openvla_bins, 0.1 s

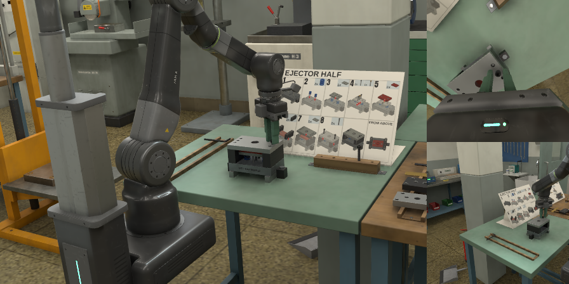R 179 -10 1666, 8 95 31, 46 24 -85, 22. Base. Camera 652, -8 -95 -31

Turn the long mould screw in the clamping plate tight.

128 128 127 128 127 128 0 128 128 128
